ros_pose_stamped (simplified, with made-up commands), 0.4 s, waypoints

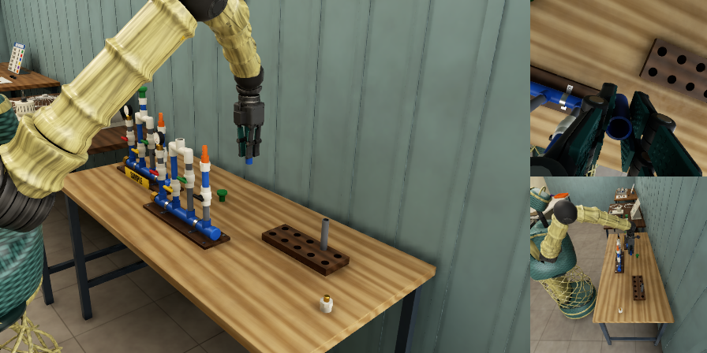R 760 -232 285, 1 -1 -100, -9 -100 1, 17. Base. Camera -257 -1084 720, 74 57 -36, 62 -78 3
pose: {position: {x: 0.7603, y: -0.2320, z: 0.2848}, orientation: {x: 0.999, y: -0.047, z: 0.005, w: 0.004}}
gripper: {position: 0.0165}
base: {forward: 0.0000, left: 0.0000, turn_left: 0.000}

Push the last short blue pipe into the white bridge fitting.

pose: {position: {x: 0.7188, y: -0.1024, z: 0.3451}, orientation: {x: 0.998, y: -0.068, z: 0.006, w: 0.002}}
gripper: {position: 0.0002}
base: {forward: 0.0001, left: 0.0000, turn_left: 0.000}
